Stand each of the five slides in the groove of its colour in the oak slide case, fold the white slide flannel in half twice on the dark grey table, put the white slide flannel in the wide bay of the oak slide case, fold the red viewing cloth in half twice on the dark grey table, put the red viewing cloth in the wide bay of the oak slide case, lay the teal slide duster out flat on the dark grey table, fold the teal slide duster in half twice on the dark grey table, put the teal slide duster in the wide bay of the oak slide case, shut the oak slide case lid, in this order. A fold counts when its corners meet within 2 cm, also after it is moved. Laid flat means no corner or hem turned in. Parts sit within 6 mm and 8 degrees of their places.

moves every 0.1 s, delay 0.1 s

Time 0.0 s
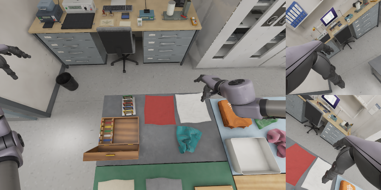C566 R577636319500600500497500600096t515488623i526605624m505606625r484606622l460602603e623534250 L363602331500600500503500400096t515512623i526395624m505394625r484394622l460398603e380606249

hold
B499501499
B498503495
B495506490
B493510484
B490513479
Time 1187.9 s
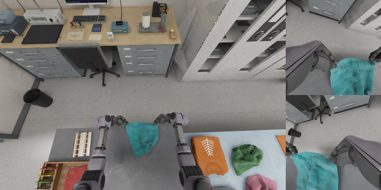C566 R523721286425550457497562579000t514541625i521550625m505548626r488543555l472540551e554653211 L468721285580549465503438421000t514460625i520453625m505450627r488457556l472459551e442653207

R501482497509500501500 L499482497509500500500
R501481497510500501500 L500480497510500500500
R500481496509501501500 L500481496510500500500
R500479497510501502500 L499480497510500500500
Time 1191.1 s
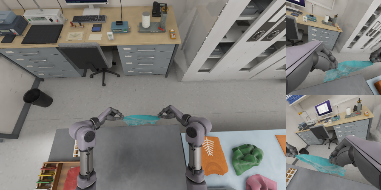C566 R524661287422561488496514599000t514540625i521549625m505548626r488543555l472540551e557652190 L467661285579561494503486401000t514460625i520453624m505450627r488457556l472459551e438651184

hold
hold
hold
hold
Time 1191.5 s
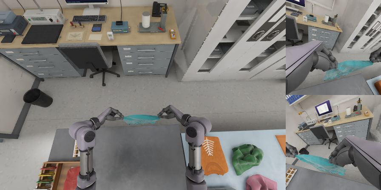C566 R524661287422561488496514599000t514540625i521549625m505548626r488543555l472540551e557652190 L467661285579561494503486401000t514460625i520453624m505450627r488457556l472459551e438651184

hold
hold
hold
hold
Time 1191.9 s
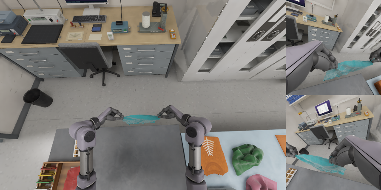C566 R524661287422561488496514599000t514540625i521549625m505548626r488543555l472540551e557652190 L467661285579561494503486401000t514460625i520453624m505450627r488457556l472459551e438651184

hold
hold
hold
hold
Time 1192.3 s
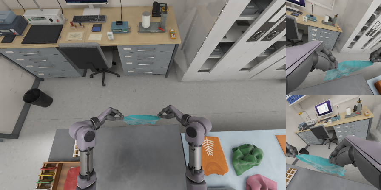C566 R524661287422561488496514599000t514540625i521549625m505548626r488543555l472540551e557652190 L467661285579561494503486401000t514460625i520453624m505450627r488457556l472459551e438651184

hold
hold
hold
hold
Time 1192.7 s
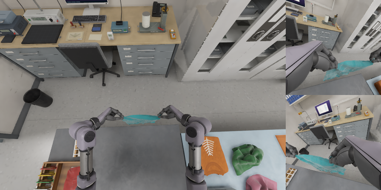C566 R524661287422561488496514599000t514540625i521549625m505548626r488543555l472540551e557652190 L467661285579561494503486401000t514460625i520453624m505450627r488457556l472459551e438651184

R500505501 L500505502
R501510503501500500500 L500510503501500500500
R501513503 L500513503
R501515502502500500500 L500515502501500500500
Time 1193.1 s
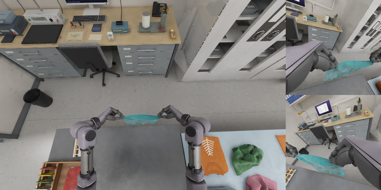C566 R524664287422561488496513599000t514540625i521549625m505548626r488543555l472540551e557652189 L467664285579561495503487401000t514460625i520453624m505450627r488457556l472459551e438651184

R500517501 L500516501502500500500
R501517501502500500500 L499517501
R501517501502501500500 L499518501502500501500
R501519501502501500500 L499519501502500501500
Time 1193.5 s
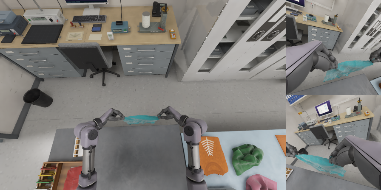C566 R525671288422561490496511599000t514540625i521549625m505548626r488543555l472540551e558651188 L467671286579561495503489401000t514460625i520453624m505450627r488457556l472459551e438651183

R501520500502500500500 L500520500502500500500
R501520500502500500500 L500520500502500500500
R501521500503500500500 L500521500503499500500
R501522500503500500500 L499522499503499500500
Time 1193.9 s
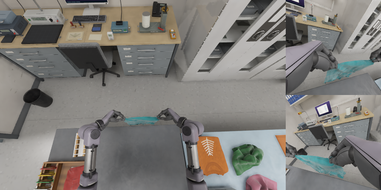C566 R525680288422562492496508600000t514540625i521549625m505548626r488543555l472540551e559651186 L467680286579561497503492400000t514460625i520453624m505450627r488457556l472459551e438651182

R501523499503500500500 L499522498503500500500
R501523498503500500500 L499523498503500501500
R501524496503501500500 L500524497503500501500
R501524495504501500500 L501524495503500500500
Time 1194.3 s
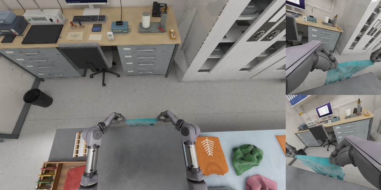C566 R525690288421562495496503600000t514540625i521549625m505548626r488543555l472540551e560651185 L466690286579562500503497400000t514460625i520453624m505450627r488457556l472459551e438651181

R501524494504500500500 L500524494504500500500
R501522494504500500500 L499523494505500500500
R500520492505500499500 L500520492505499501500
R500519489507500499500 L500519489506499502500
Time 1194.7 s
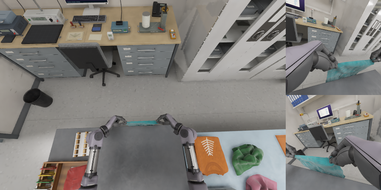C566 R526700286421562499496497600000t514540625i521549625m505548626r488543555l472540551e562650184 L466700283579561504503503400000t514460625i520453624m505450627r488457556l472459551e437650179

R501518485508500499500 L500518484507500502500
R501518480509500498500 L500518481509500503500
R500516477509501497500 L500516477509499504500
R501514475509501496500 L501514475509499504500
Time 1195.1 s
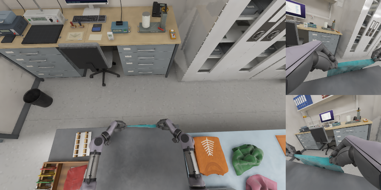C566 R526708279423564507496485599000t514540625i521549625m505548626r488543555l472540551e563649179 L467708277576564512503515401000t514460625i520453624m505450627r488457556l472459551e437649174

R501512476509501497500 L502513475508500503500
R501511476508500498500 L501511476508500503500
R501510476507500498500 L500509477508499503500
R501508476507501498500 L500508476507499502500
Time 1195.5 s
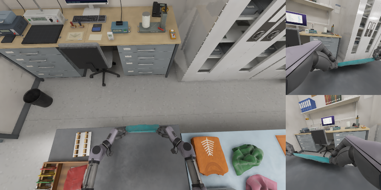C566 R526713268426565515496473596000t514540625i521549625m505548626r488543555l472540551e565646171 L467713266573566521503527404000t514460625i520453624m505450627r488457556l472459551e435646166

R501508475507501498500 L501508475506500502500
R501507475506500498500 L501507475506500502500
R501506476506500498500 L501506475506500502500
R501506475505500498500 L501505475505499502500
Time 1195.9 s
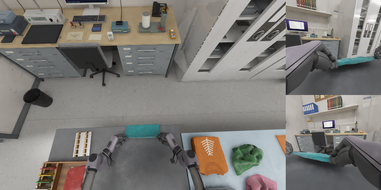C566 R527716258428566523497464593000t514540625i521549625m505548626r488543555l472540551e569642165 L467717256570566528503536407000t514460625i520453624m505450627r488457556l472459551e432642160

R501505476505501498500 L501506476505499502500
R501505475505501498500 L501505476505499503500
R501504477505501498500 L500504477504499503500
R501504477505501498500 L501504477504499502500
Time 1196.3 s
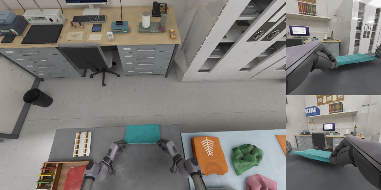C566 R527719248431566529497457590000t514540625i521548625m505548626r488543555l472540551e571639160 L468719246567566534503543410000t514460625i520453624m505450627r488457556l472459551e430639155

R501504478504501498500 L501504478504499502500
R501504478504501498500 L500504478504499502500
R501504479503500498500 L500504478503500502500
R501504479503500498500 L501504479503500502500
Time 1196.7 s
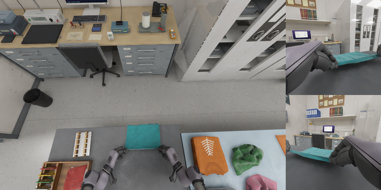C566 R527720238434566534497452588000t514540625i521548625m505548626r488543555l472540551e572637156 L468720236564566539503548412000t514460625i520453624m505450627r488457556l472459551e429637151

R501503480503501498500 L501504480503499502500
R501504480503501499500 L501503481502499502500
R501504481502500499500 L500503481502500501500
R501503483502500499500 L500504482502500501500
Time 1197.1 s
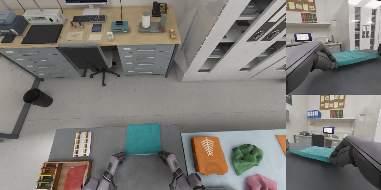C566 R528722230436566538497448586000t514540625i521548625m505548626r488543555l472540551e572635153 L468722228562567542503551414000t514460625i520453624m505450627r488457556l472459551e430635149

R500503484502500499500 L500504484502499501500
R500503484502500499500 L500503484
R501503484 L500503484501500501500
R501503486501501500500 L500502486501500501500
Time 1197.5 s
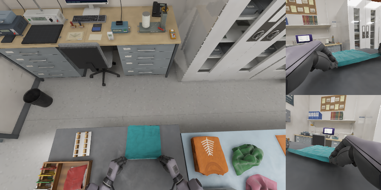C566 R528723223437566540496446584000t514540625i521548625m505548626r488543555l472540551e572634152 L469723221560566544503554416000t514460625i520453624m505450627r488457556l472459551e431634147

R501502492 L500501492
hold
hold
hold
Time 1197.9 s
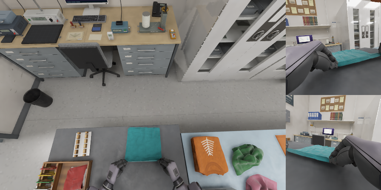C566 R528724220437566541497445584000t514540625i521548625m505548626r488543555l472540551e571633151 L469724218560566545503554416000t514460625i520453624m505450627r488457556l472459551e431633147

hold
R500501499 L499501499
R500502498 L499502498
R500502498 L499502498
R500502498 L499502498
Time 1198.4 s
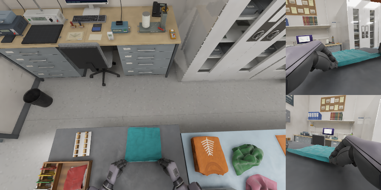C566 R528724219437566541497445584000t514540625i521548625m505548626r488543555l472540551e571634152 L469724217560566545503554416000t514460625i520453624m505450627r488457556l472459551e431634147

R500502498 L499502498
R500502498 L499502498
hold
hold
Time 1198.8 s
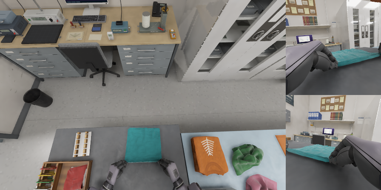C566 R528725218437566541497445584000t514540625i521548625m505548626r488543555l472540551e571634152 L469725216560566545503554416000t514460625i520453624m505450627r488457556l472459551e431634147

hold
R500500500499499500500t503520492i499491496m500492495r500499501l500500501 Lt503478492i499508497m500511494r500500501l500501501
R500500499t502508496i500501499m500502498r500498504l500499504 L500500499t502491496i500497500m500500497r500502504l500502503
R500500498t501494499i501512501m500513500r500499507l501497506 L500500498499501500500t501506499i501487501m500489499r500503507l500501504
R500500498499500500500t501488500i501515501m500516500r500498509l500499505 Lt500512499i501484501m500486499r500501506l501502506
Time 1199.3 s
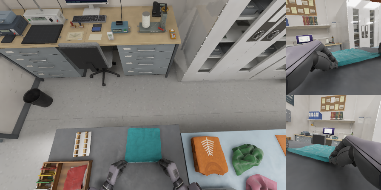C566 R528725218437566540497446584000t514541625i521549625m505549625r488542557l472540552e571634152 L469725216560566545503554416000t515459625i521451625m505449627r488458557l472461552e431634147

R500500498t501487500i501514500m500514500l500499505 L499500499499500500500t500514500i501486500m500488499r500501506l500502506
R500500499499500500500t500493500i501507499m500506500 L500500498499500500500t500508500i501493500m500494500l500501504
R500500498i500502500 L501500498499500500500i500498500m500499500
R500500498499500500500 L500500498499500500500r500500501
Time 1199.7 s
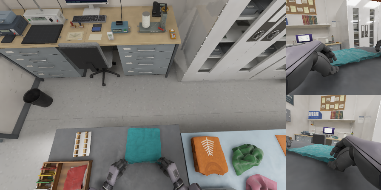C566 R529725217437567539497447585022t515529624i522566625m505565625r489540566l473538559e571633151 L469725215560567544503553415021t515471624i522435625m505435625r489460565l473463559e431633147

Ri500499500 L500500499499500499500
R499500499499500500500 L500501499
L500501499499500500500t500499500
R500500500
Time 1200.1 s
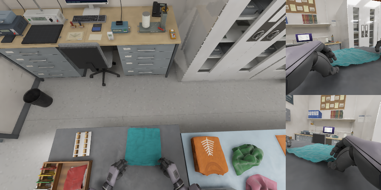C566 R528725216437568539497448586021t515528624i522565625m505565625r489540566l473538559e571633151 L469726214560567543503552415022t515472624i522435626m505435625r489460566l473462559e431633146

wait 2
R500500500
hold
R500500499 L500499499
R500500496499500500500 L500499497
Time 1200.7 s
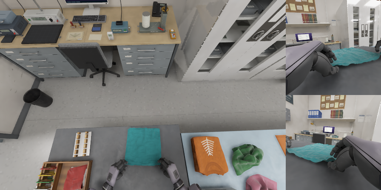C566 R528726216437568538497448586021t515528624i522565625m505565625r489540566l473538559e571633151 L469726214560568542503551414021t515471624i522435626m505435625r489460566l473462559e431633146

R501500494 L500500495499500500500
R501500493 L500500494
R501500494499500500500 L500500495
R501500494 L500500495499500500500
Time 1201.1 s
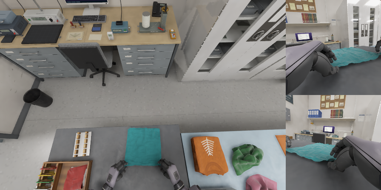C566 R529726214437568538497449586021t515528624i522565625m505565625r489540566l473538559e571632150 L469726212560568542503551414021t515471624i522435626m505435625r489460566l473462559e431632145

R501500494 L500500494
R501500494499500500500 L500500495
R501500494 L499500495
R501500494 L499500495499500500500
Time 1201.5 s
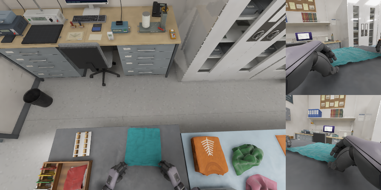C566 R529726212437568537497450587021t515528624i522565625m505565625r489540566l473538559e572631149 L469725210560568541503550413021t515471624i522435626m505435625r489460566l473462559e431631144

R500500494499499500500 L500500494
R500500494 L500500494499500500500
R501500495 L500500496
hold
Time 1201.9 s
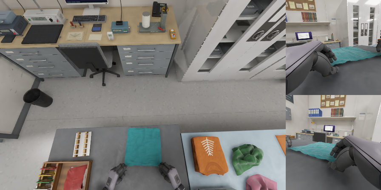C566 R529725209437569536496451587021t515528624i522565625m505565625r489540566l473538559e572630148 L469725208560569540503549413021t515471624i522435626m505435625r489460566l473462559e431630143

hold
hold
hold
R500492501499500499500t500498500i500503500m500502500 L500492501499500500500t500502500i500499500m500498500
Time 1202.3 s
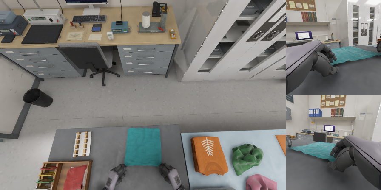C566 R529726208437569536496451587021t515528624i522565625m505565625r489540566l473538559e572630148 L468725207560569540503549413021t515471624i522435626m505435625r489460566l473462559e431630143

R500484501t500494500i501506500m500506500 L501484502498501500500t500506500i500495500m500495500
R500481501498499499500t500491500i501509500m500509500 L501482501t500509500i501492500m500492500
R501482504t500490500i501510500m500510500 L501482504499501501500t500510500i501490500m500490500
R501484508498499499500t500493500 L501485509498501501500t500508500i501492500m500492500
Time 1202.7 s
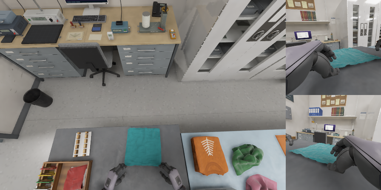C566 R530719209437571533495454588036t515521624i523572625m505573625r489540566l473538559e574626143 L469719208560570538502547412034t515478624i523429626m505429625r489460566l473462559e429626139

R500487511498499499500 L501488513498501501500
R500489518498498499500 L501489519498502501500
R500490524498498500500 L501490526497502500500
R500491529497499499500 L501491531497501500500
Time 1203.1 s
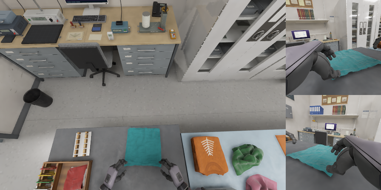C566 R530714215438572530492456590046t515516624i523578625m505577625r489540566l473538559e576622141 L469714214560572534499544410046t515484624i523422626m505423625r489460566l473462559e428623136

R500492533497499499500 L502492534498501501500
R500493536497499499500 L502494536498501502500
R500496536498499499500 L501496535497501501500
R499498533498499498500 L501498533497501501500
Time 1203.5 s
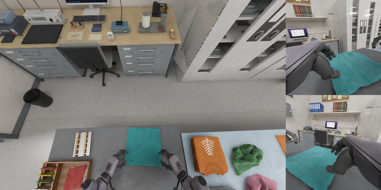C566 R530711229438574525490460591046t515516624i523578625m505577625r489540566l473538559e575625143 L470711229560574530497540408047t515484624i523422626m505422625r489460566l473462559e431626139

R499499532497498498500 L501500532497502501500
R499500531497498499500 L502500531497502501500
R499500532497499499500 L502500532497501502500
R499501530497499498500 L503501531497501502500
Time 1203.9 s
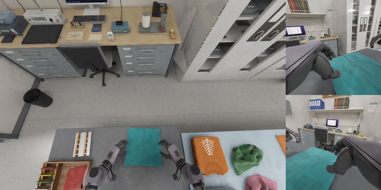C566 R529711243438576521487464592046t515516624i523578625m505577625r489540566l473538559e570631148 L470711243560576525494536407047t515484624i523422626m505422625r489460566l473462559e438633145

R499501530497499498500 L503502531497502501500
R498502530497499499500 L502502530497502501500
R498502529497498499500 L502502529497501501500
R499503528497498498500 L502503528497501501500
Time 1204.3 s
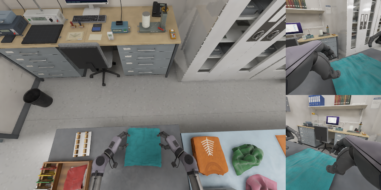C566 R529711256439578516484469594046t515516624i523578625m505577625r489540566l473538559e564638156 L471712256560578520491531406047t515484624i523422626m505422625r489460566l473462559e444640154

R500503527497499498500 L502503527497501502500
R499504526498499499500 L502503526497501501500
R499504525498499499500 L503504525498502501500
R499505523498499499500 L503505523498501501500
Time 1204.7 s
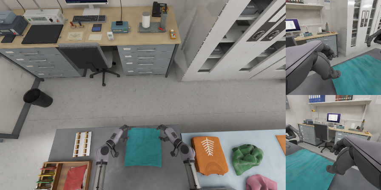C566 R528713267440579512482472594046t515516624i523578625m505577625r489540566l473538559e561644166 L472713267559579516489527404047t515484624i523422626m505422625r489460566l473462559e448645164

R499505522498499499500 L502505522498501501500
R499505519498499499500 L502505519498501501500
R499504516 L501504516
R499503510 L501503509
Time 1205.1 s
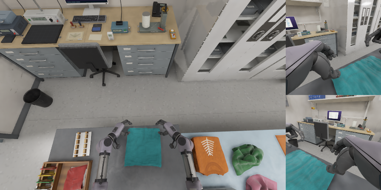C566 R528715276441580508480476595046t515516624i523578625m505577625r489540566l473538559e560648176 L473716276558580512487524404047t515484624i523422626m505422625r489460566l473462559e449649174

L500501503
R500500499
hold
Lt499508500i500498500m500506500
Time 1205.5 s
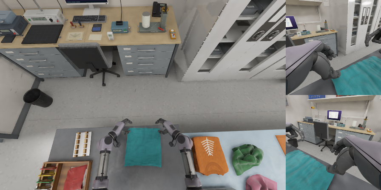C566 R528716278441580508480476595046t515516624i523578625m505577625r489540566l473538559e559649178 L473716278558580512487524404047t515484624i523422626m505422625r489460566l473462559e449650176

Lt499507502m500504502
L500500500i500498500m500504501
Lt499505501m500504501
Lt499509500m500504501
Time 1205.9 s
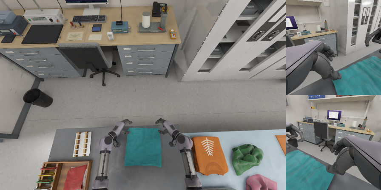C566 R528716278441580508480476595046t515516624i523578625m505577625r489540566l473538559e559649178 L473716278558580512487524404053t514492626i523420626m505427627r489460566l473462559e449650176

Lt499510500m500505501
Lt499510499m500506500
Lt499510498m500507499
Lt499507498m500507498
